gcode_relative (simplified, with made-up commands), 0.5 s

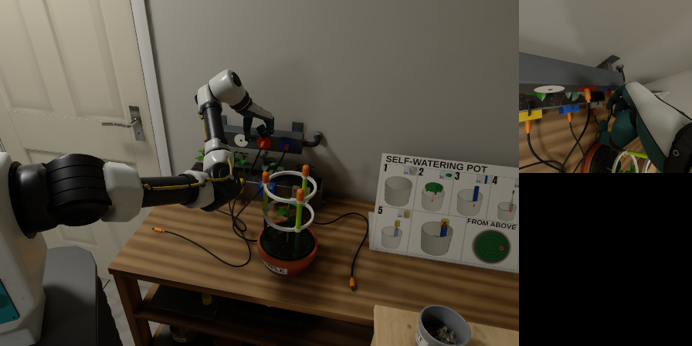R 404 -660 277, -17 -1 -99, 24 -97 -3, 12, tips 17 28 106, 17 66 108, 7 43 74, -10 40 66, -21 39 60. Base. Camera -561 -291 823, 79 -30 -54, -36 -93 0

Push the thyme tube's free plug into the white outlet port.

G91 G1 X-19.4 Y17.7 Z5.8 A16.7 B3.5 C29.3 S12.0
